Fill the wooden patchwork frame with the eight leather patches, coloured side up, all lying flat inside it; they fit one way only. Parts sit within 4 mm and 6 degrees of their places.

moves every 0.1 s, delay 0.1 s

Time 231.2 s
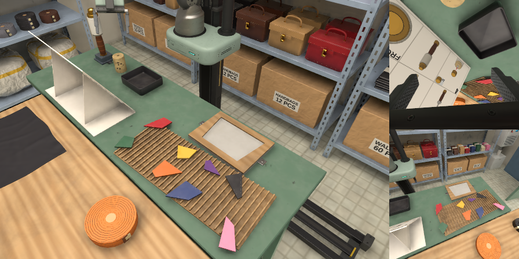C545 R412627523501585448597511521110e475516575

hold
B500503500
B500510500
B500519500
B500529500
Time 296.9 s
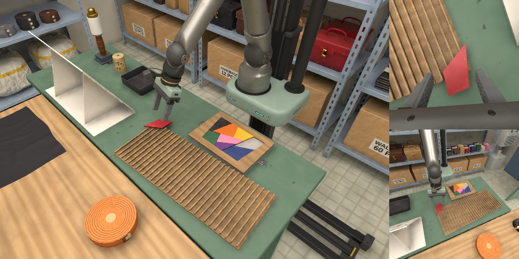C545 R464665437466592479446500584063e539553492

hold
R497508499
R494516497
R493521496
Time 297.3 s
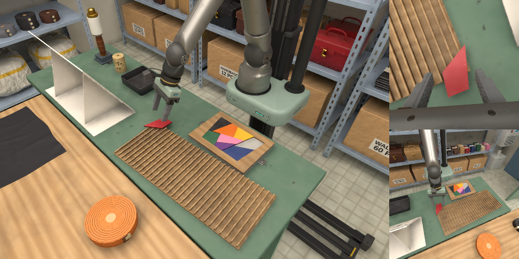C545 R463666437466592479446500584063e537554491

R494520497
R496516498
R499510498499499501500
hold
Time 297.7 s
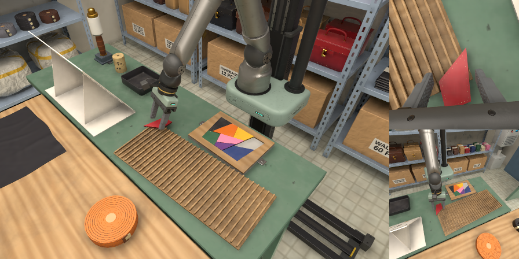C545 R461675436466592479447500584063e531557486

R500501500500500500500
hold
hold
R500500500500500500482
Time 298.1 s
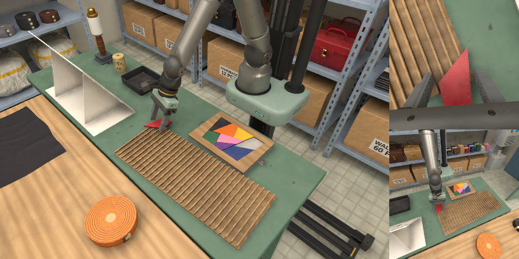C545 R461676435466591478446500584063e531557486

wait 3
R500500500500500500496
hold
hold
R500496500
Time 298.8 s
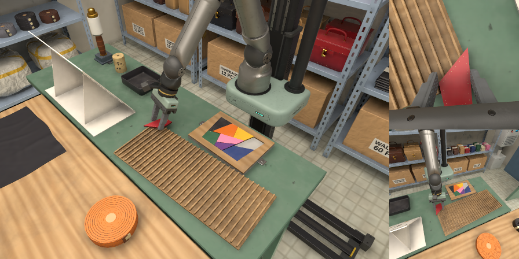C545 R461676435466591478446500584048e531557486

R501491500
R506487498
R515485495
R531489490500501500500
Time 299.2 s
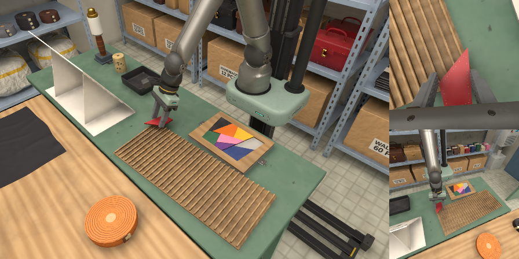C545 R464671434466591478446500584048e535555488

R545494484500502500500
R555498481500502500500
R560499481500502500500
R561500480501502500500
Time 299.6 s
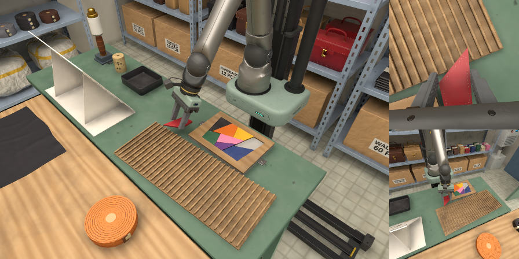C545 R484669428465591479448500586048e546552488

R561500479501502499500
R560500480500502499500
R561501480499502500500
R561502479500502500500
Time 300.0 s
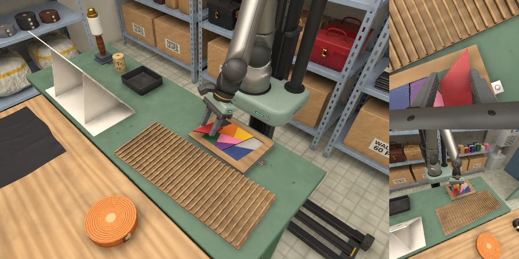C545 R511669419465591480451500587048e556551489

R560502480500502499500
R555504482500502499500
R547505485500502499500
R531505489
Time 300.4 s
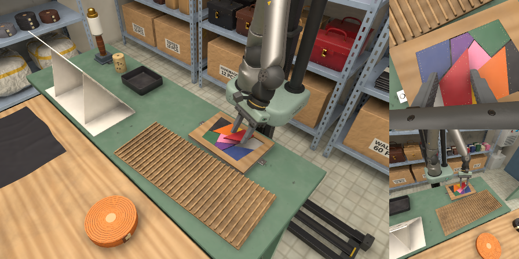C545 R538670410464592482454500589048e563552483

R516503495
R506502498500500500500e498501497
hold
hold
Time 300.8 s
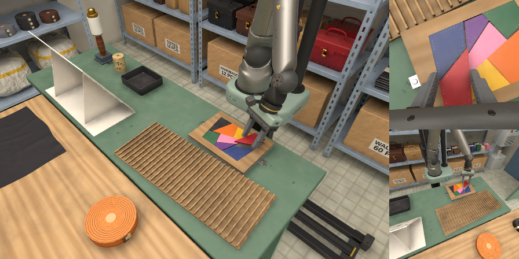C545 R543671408464591482454500589048e563552482

R501500500
hold
R500500500
hold
R500503500499500500500
R500505500
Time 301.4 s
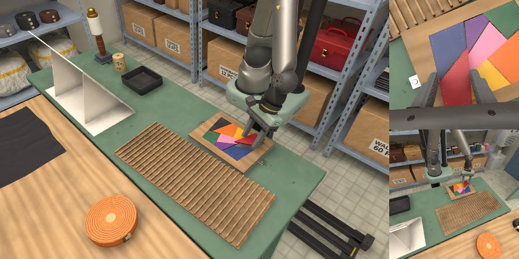C545 R543671408464592482454500589048e563552482

R500507499499500499500
R500507499
R499506500
R500504500
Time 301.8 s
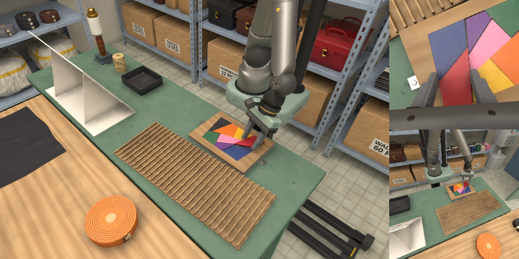C545 R543674408465592480454501589048e563553480

R500502500
R500501500
hold
hold
